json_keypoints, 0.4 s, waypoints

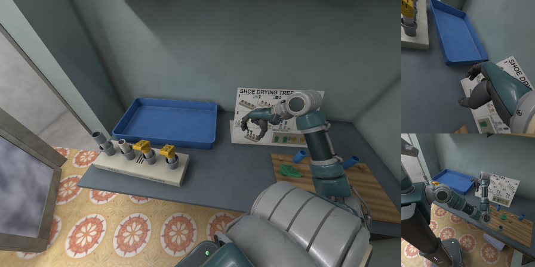R 312 -470 1025, -2 6 -100, 100 4 -2, 55, tips 15 12 124, 24 82 125, 6 82 125, -10 40 66, -22 39 59. Base. Head -37 48. Camera 114 -53 1476, 53 -40 -75, -60 -80 0
{"arm": {"points": [314.5, -477.2, 1144.4, 274.1, -471.8, 1025.4, 349.2, -468.9, 1023.8], "thumb": [15.5, 11.6, 124.2], "index": [23.6, 81.9, 125.1], "middle": [6.4, 81.7, 124.9], "ring": [-10.2, 40.3, 65.7], "little": [-21.8, 39.1, 59.4]}, "base": [0.0, 0.0, 0.000], "head": [-0.644, 0.840]}

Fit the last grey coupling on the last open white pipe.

{"arm": {"points": [164.7, -530.3, 1111.7, 126.9, -528.0, 991.7, 202.6, -527.2, 991.8], "thumb": [15.6, 11.7, 124.2], "index": [23.6, 82.1, 125.1], "ring": [-10.3, 40.2, 65.7], "little": [-21.5, 39.2, 59.4]}, "base": [0.0, 0.1, 0.000]}
